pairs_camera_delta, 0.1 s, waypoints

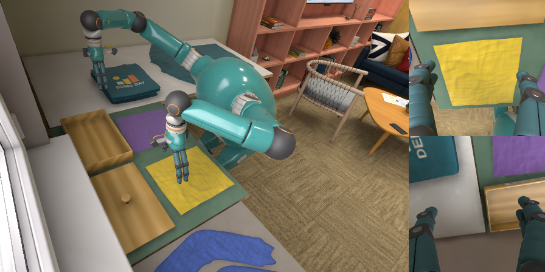R -452 -249 1043, -14 76 63, 49 61 -62, 126, tips 0 -75 146, 12 73 147, -12 73 147. L -105 89 811, -14 76 64, -49 -61 62, 126, tips 0 75 146, 12 -74 147, -12 -74 147. Base. Camera 724, 14 -76 -64

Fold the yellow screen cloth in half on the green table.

R: position x=+16 y=+14 z=-5 rotation rx=+0.7 ry=-3.6 rz=-3.0 grip=-18 thumb thumb_x=+0 thumb_y=+12 thumb_z=+0 index index_x=+0 index_y=-12 index_z=+0 middle middle_x=+0 middle_y=-12 middle_z=+0 | L: position x=+5 y=+2 z=+1 rotation rx=+0.7 ry=-3.6 rz=-3.0 grip=-18 thumb thumb_x=+0 thumb_y=-12 thumb_z=+0 index index_x=+0 index_y=+13 index_z=+0 middle middle_x=+0 middle_y=+13 middle_z=+0 | base forward=+0 left=+0 turn_left=+0.0
